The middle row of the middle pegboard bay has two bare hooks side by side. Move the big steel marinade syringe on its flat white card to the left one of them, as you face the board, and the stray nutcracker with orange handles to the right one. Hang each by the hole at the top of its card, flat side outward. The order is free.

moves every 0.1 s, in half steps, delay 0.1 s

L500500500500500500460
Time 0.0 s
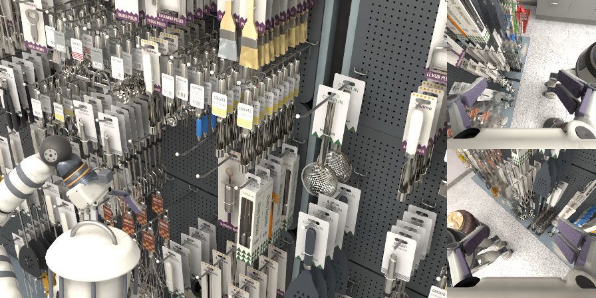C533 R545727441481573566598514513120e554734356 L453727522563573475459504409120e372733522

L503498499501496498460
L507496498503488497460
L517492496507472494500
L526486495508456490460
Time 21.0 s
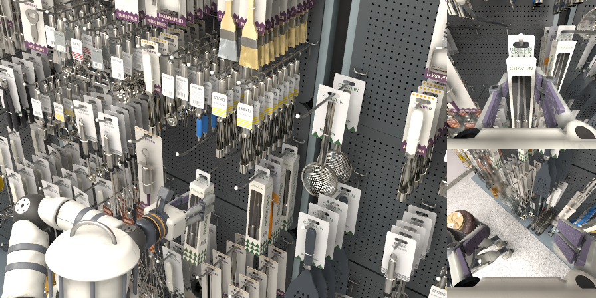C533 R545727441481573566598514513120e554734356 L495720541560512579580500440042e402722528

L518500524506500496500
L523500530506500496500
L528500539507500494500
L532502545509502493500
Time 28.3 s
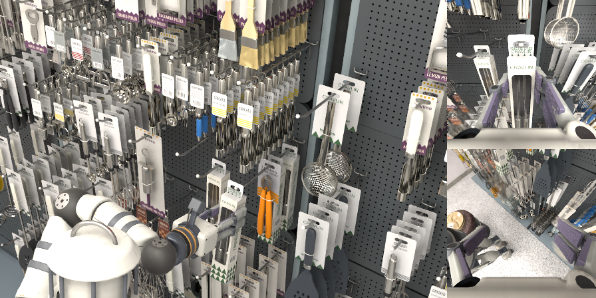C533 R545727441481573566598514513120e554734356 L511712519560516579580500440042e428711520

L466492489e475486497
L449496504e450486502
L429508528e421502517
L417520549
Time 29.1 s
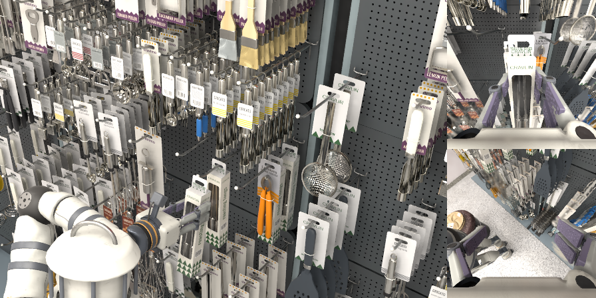C533 R545727441481573566598514513120e554734356 L491714527560517578579500439042e405714525

L488500521
L495498509
hold
hold
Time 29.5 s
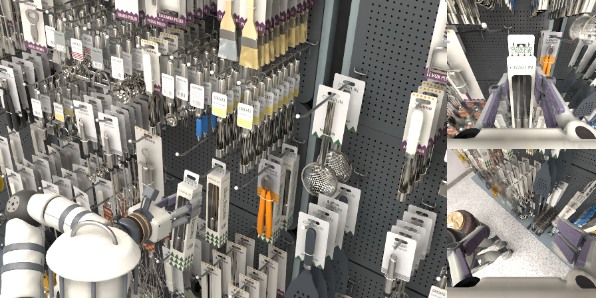C533 R545727441481573566598514513120e554734356 L487715532560517579580500440042e399718526

L500500500
L505502504
L510504513
L514508518
L514508518
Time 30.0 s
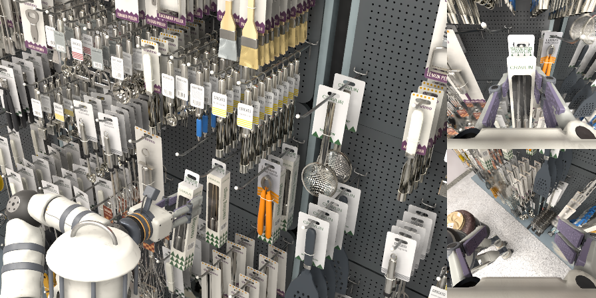C533 R545727441481573566598514513120e554734356 L488715532559517579580500440042e400718526

L511510515501500498500
L511510515
L511510515503500497500
L511510515503500497500
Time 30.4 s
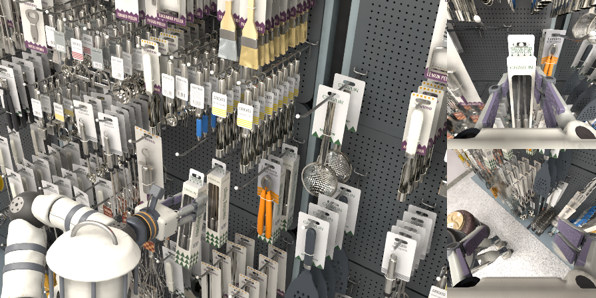C533 R545727441481573566598514513120e554734356 L491717536559516579580499440042e401720527

L509510514503500497500
L509510514503500497500
L511512515503500497500
L511512515503500497500
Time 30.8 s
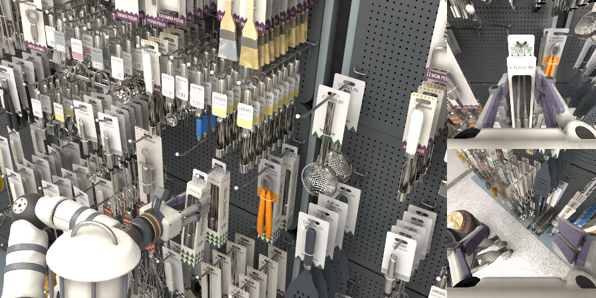C533 R545727441481573566598514513120e554734356 L492719539560514579580499440042e401722528

L512510518506500496500
L515506521508500495500
L518502524512500492500
L520502525513500490500
